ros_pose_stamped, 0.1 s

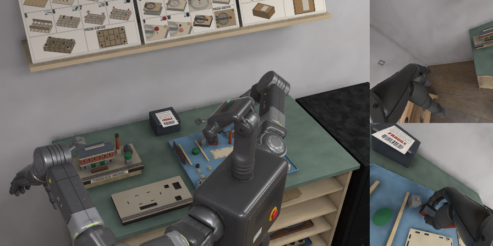R 423 -587 33, 0 0 -100, 66 -75 0, 24, tips 15 27 124, 24 66 125, 6 66 125, -10 40 64, -21 39 57. L 381 394 502, 0 0 -100, -100 0 0, 96, tips 15 12 123, 21 -106 124, 4 -106 125, -13 -107 122, -28 -104 102. Base. Camera -453 952 1454, 45 -66 -60, -82 -57 1
right_pose: {position: {x: 0.4229, y: -0.5873, z: 0.0334}, orientation: {x: -0.936, y: -0.353, z: 0.002, w: 0.000}}
right_gripper: {position: 0.0236}
right_thumb: {thumb_x: 0.0153, thumb_y: 0.0274, thumb_z: 0.1241}
right_index: {index_x: 0.0236, index_y: 0.0665, index_z: 0.1252}
right_middle: {middle_x: 0.0064, middle_y: 0.0656, middle_z: 0.1253}
right_ring: {ring_x: -0.0099, ring_y: 0.0403, ring_z: 0.0637}
right_little: {little_x: -0.0211, little_y: 0.0389, little_z: 0.0573}
left_pose: {position: {x: 0.3814, y: 0.3941, z: 0.5016}, orientation: {x: 0.707, y: -0.707, z: -0.001, w: 0.002}}
left_gripper: {position: 0.0960}
left_thumb: {thumb_x: 0.0150, thumb_y: 0.0120, thumb_z: 0.1231}
left_index: {index_x: 0.0211, index_y: -0.1056, index_z: 0.1242}
left_middle: {middle_x: 0.0040, middle_y: -0.1062, middle_z: 0.1253}
left_ring: {ring_x: -0.0126, ring_y: -0.1069, ring_z: 0.1215}
left_little: {little_x: -0.0282, little_y: -0.1044, little_z: 0.1022}
base: {forward: 0.0000, left: 0.0000, turn_left: 0.000}

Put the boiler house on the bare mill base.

right_pose: {position: {x: 0.4231, y: -0.5878, z: 0.0405}, orientation: {x: -0.936, y: -0.353, z: 0.002, w: 0.000}}
right_gripper: {position: 0.0086}
right_thumb: {thumb_x: 0.0160, thumb_y: 0.0404, thumb_z: 0.1201}
right_index: {index_x: 0.0226, index_y: 0.0595, index_z: 0.1232}
right_middle: {middle_x: 0.0054, middle_y: 0.0576, middle_z: 0.1223}
right_ring: {ring_x: -0.0099, ring_y: 0.0403, ring_z: 0.0607}
right_little: {little_x: -0.0201, little_y: 0.0399, little_z: 0.0543}
left_pose: {position: {x: 0.3813, y: 0.3942, z: 0.5016}, orientation: {x: 0.707, y: -0.707, z: -0.001, w: 0.002}}
